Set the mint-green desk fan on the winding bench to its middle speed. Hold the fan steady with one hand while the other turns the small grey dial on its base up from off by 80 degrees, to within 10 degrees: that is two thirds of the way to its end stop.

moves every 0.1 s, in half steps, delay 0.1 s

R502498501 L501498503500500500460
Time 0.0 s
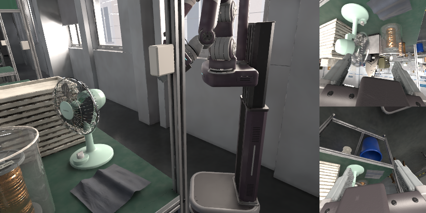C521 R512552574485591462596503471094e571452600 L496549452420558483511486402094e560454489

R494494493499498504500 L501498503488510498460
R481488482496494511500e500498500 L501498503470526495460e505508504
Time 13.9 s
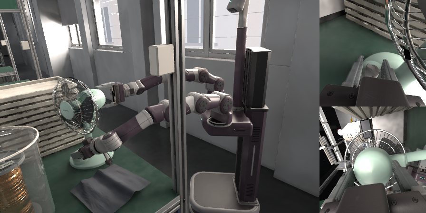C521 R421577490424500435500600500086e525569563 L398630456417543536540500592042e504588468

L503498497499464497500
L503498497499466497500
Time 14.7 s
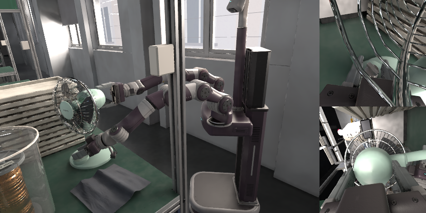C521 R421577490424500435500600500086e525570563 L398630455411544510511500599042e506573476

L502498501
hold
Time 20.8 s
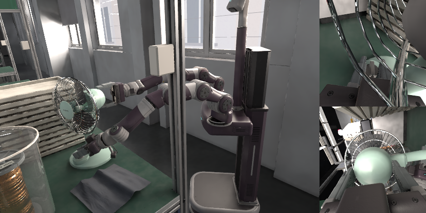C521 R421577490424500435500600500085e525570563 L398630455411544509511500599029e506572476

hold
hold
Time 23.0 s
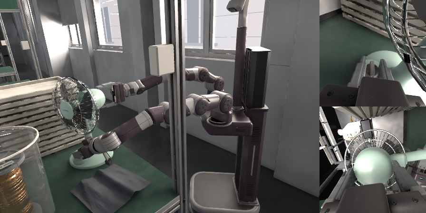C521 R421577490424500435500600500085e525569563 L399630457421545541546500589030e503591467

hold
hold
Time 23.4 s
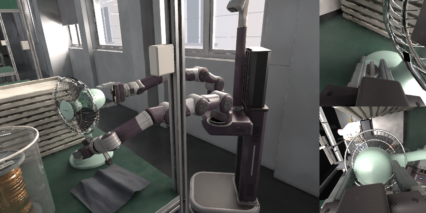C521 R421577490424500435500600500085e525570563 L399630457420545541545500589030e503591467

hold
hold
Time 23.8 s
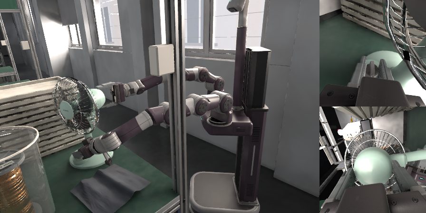C521 R421577490424500435500600500085e525570563 L399630457420545541545500589030e503591467

hold
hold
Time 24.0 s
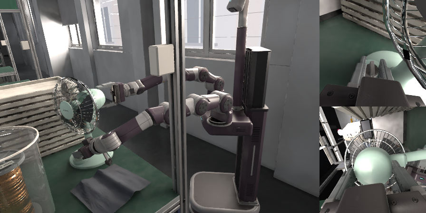C521 R421577490424500435500600500085e525570563 L399630457420545541545500589030e503591467

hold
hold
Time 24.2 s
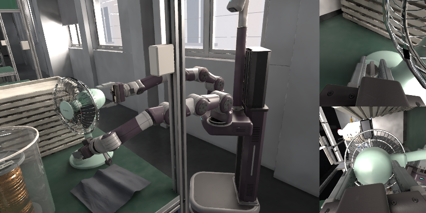C521 R421577490424500435500600500085e525570563 L399630457420545541545500589030e503591467

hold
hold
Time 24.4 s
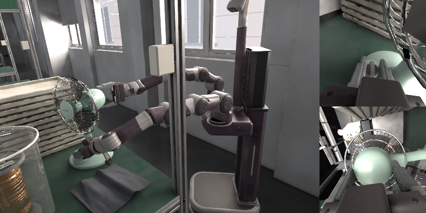C521 R421577490424501435500600500085e525569563 L399630457420544541545500589030e503591467

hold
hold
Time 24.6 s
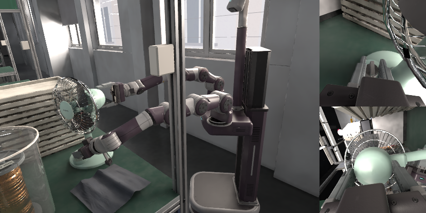C521 R421577490424501435500600500085e525569563 L399630457420544541545500589030e503591467

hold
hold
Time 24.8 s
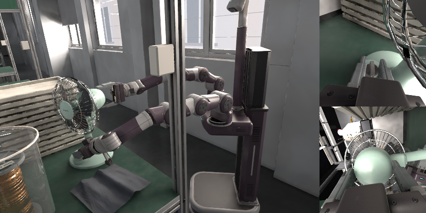C521 R421577490424501435500600500085e525569563 L399630457420544541545500589030e503591467

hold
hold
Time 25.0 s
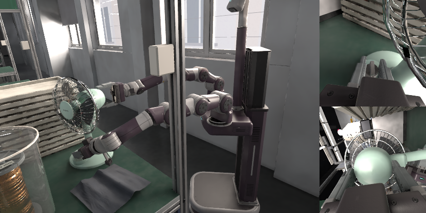C521 R421577490424501435500600500085e525569563 L399630457420544541546500589030e503591467

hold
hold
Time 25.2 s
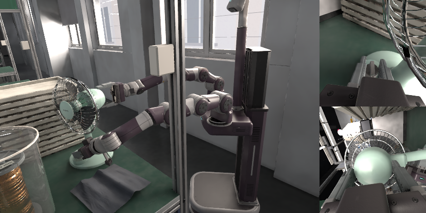C521 R421577490424501435500600500085e525569563 L399630457420544541546500589030e503591467

L502498501
hold
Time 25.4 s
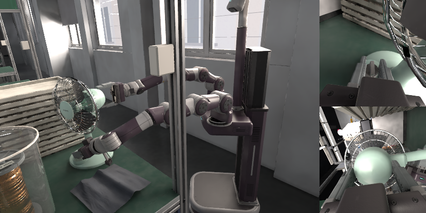C521 R421577490424501435500600500085e525569563 L399630457420544541546500589030e503591467

hold
hold
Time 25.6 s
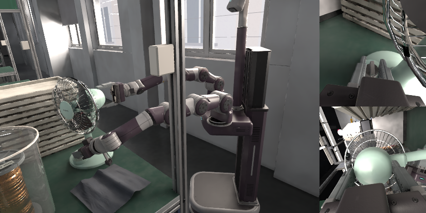C521 R421577490424501435500600500085e525569563 L399630457420544541545500589030e503591467

hold
hold
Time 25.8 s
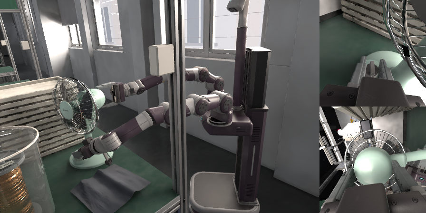C521 R421577490424501435500600500084e525569563 L399630457420544541545500589030e503591467

hold
hold
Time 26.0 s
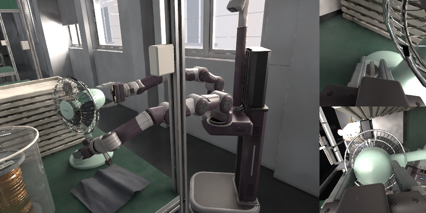C521 R421577490424501435500600500084e525569563 L399630457420544541545500589030e503591467

hold
L502498501500500500516
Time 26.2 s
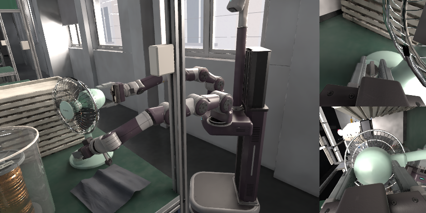C521 R421577490424501435500600500084e525569563 L399630457420544541545500589030e503591467

hold
hold
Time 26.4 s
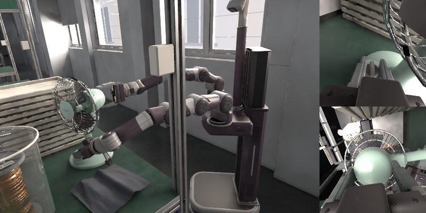C521 R421577491424501435501600500084e525569563 L399630457420544541545500589035e503591467

hold
R504500495499498502510 L504496499
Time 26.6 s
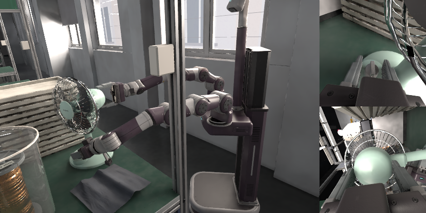C521 R421577491424501435501600500084e525569563 L399630456420544541545500589046e503592467

L510494495500496500500
R506500496 L521490490500494500500
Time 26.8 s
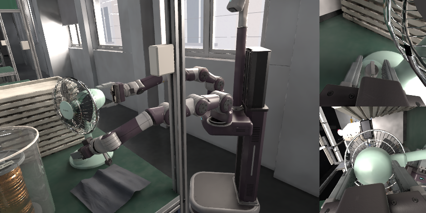C521 R421577491424501435501600500084e525569563 L399630456420544541545500589046e503591467

R511494506 L535484487500490500500
R520494516 L549478484500488500500
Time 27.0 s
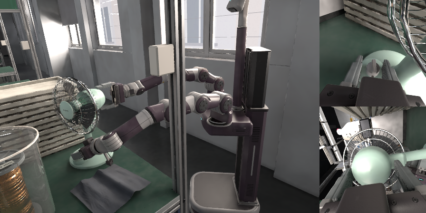C521 R421577489424500435500600500094e525570563 L400630455419544539543500590046e505585467

R528496523 L565472479500488500500
R536496530 L575472474500488500500
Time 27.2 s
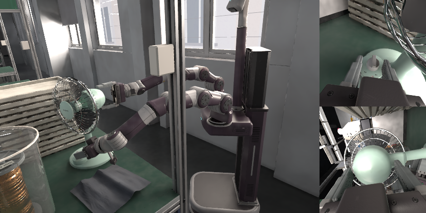C521 R422577491424500435500600500094e526568564 L405628453417544535539499592046e508576467

R547498541 L582470475498490499500
R556498546 L578472478
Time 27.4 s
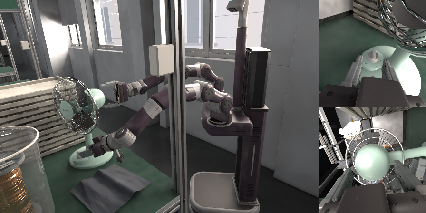C521 R426577494424500435500600500094e529564566 L413625450416543531535500594046e513567467

R561498550 L564476481
R559498549 L543482486501500498500
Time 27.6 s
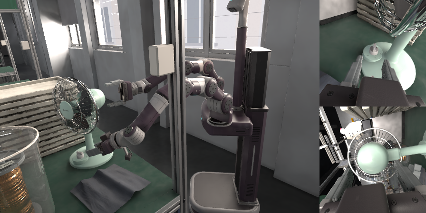C521 R432577499424499435499600500094e534558570 L421622448415544529532500595046e518560467

R547500541 L521492495
R532500529 L506496500
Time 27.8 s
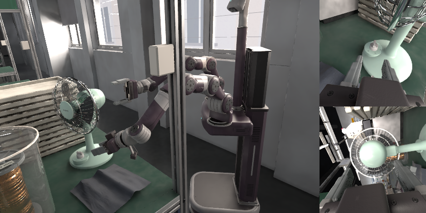C521 R438577504424499435499600500094e539553574 L426620446415544529532500595046e521557466

R516500514 L502498501
R507498505
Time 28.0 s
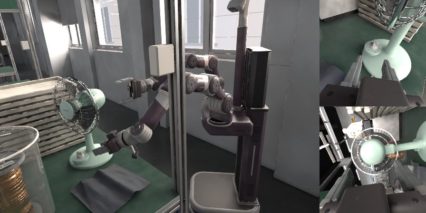C521 R442577507424500435500600500094e542550576 L427620446415544529532500595046e521557466

hold
hold
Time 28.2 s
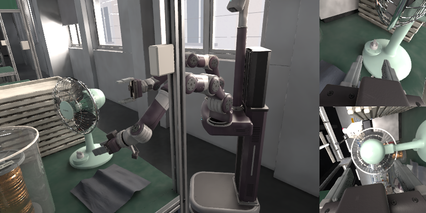C521 R442577508424500435500600500094e543550576 L427620446415544529532500595046e521557466

hold
hold
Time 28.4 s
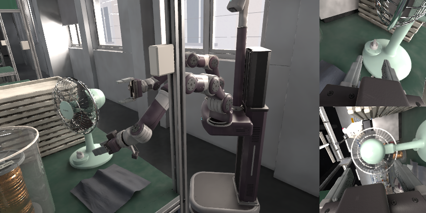C521 R442577508424500435500600500094e543550576 L427620446415544529532500595046e521557466

R502496501
hold
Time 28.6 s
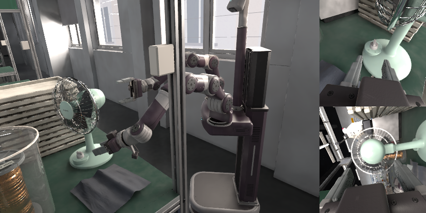C521 R442577508424500435500600500094e543550576 L427620446415544529532500595046e521557466

hold
R501498503
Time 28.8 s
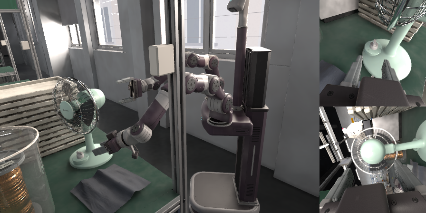C521 R442577507424500435500600500094e543550576 L427620446415544529532500595046e521557466

hold
hold
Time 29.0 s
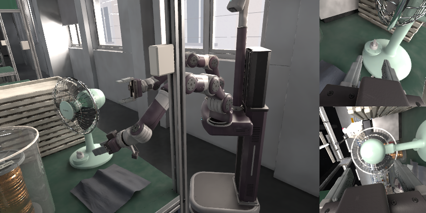C521 R442577507424500435500600500094e543550576 L427620446415544529532500595046e521557466

hold
hold
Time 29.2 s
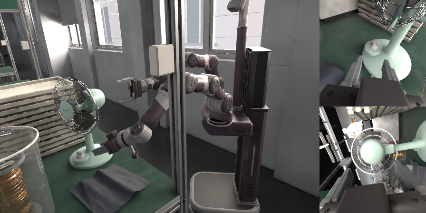C521 R442577508424500435500600500094e542550576 L427620446415544529532500595046e521557466

hold
hold
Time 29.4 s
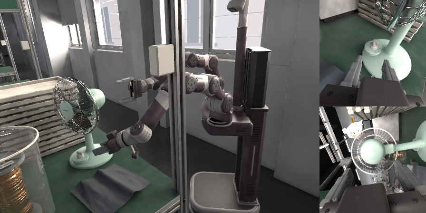C521 R442577507424500435500600500094e543550576 L427620446415544529532500595046e521557466

hold
hold
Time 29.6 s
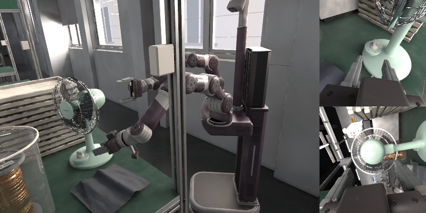C521 R442577507424500435500600500094e543550576 L427620446415544529532500595046e521557466

hold
hold
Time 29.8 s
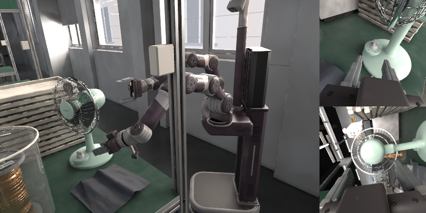C521 R442577507424500435500600500094e543550576 L427620446415544529532500595046e521557466

hold
hold
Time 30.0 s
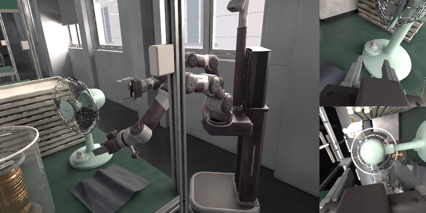C521 R442577507424500435500600500094e543550576 L427620446415544529532500595046e521557466

hold
hold
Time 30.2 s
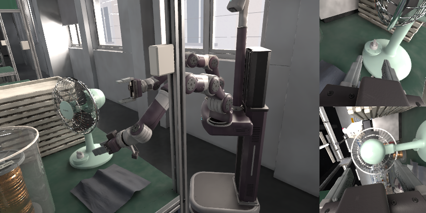C521 R442577507424500435500600500094e543550576 L427620446415544529532500595046e521557466

done
